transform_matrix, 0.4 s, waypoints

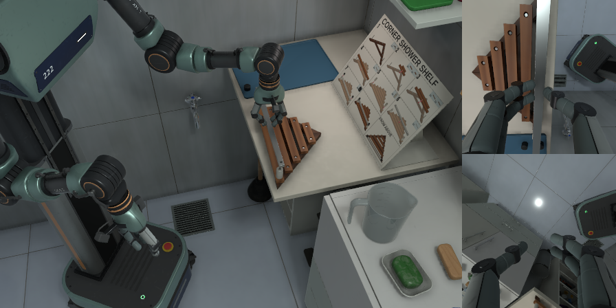R 397 -254 165, 24 -5 -97, -92 32 -25, 36, tips 0 -27 145, 12 26 147, -12 26 147. L 535 287 105, 1 0 -100, -88 -48 -1, 11, tips 0 15 145, 12 -14 146, -12 -13 146. Base. Camera 805 -671 1098, -26 60 -75, 94 34 -5
right matrix: -0.320 -0.915 0.245 0.397 -0.947 0.318 -0.050 -0.254 -0.032 -0.248 -0.968 0.165; gripper: 0.036; thumb: 0.000 -0.027 0.145; index: 0.012 0.026 0.147; middle: -0.012 0.026 0.147
left matrix: 0.481 -0.877 0.009 0.535 -0.877 -0.481 0.002 0.287 0.002 -0.009 -1.000 0.105; gripper: 0.011; thumb: 0.000 0.015 0.145; index: 0.012 -0.014 0.146; middle: -0.012 -0.013 0.146
base: 0.000 0.000 0.000

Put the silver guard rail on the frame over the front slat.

right matrix: -0.320 -0.915 0.245 0.397 -0.947 0.317 -0.051 -0.254 -0.031 -0.248 -0.968 0.165; index: 0.012 0.026 0.146; middle: -0.012 0.026 0.146
left matrix: 0.480 -0.877 0.010 0.535 -0.877 -0.480 0.002 0.288 0.003 -0.010 -1.000 0.104; gripper: 0.000; thumb: 0.000 0.002 0.140; index: 0.012 -0.004 0.143; middle: -0.012 -0.004 0.143
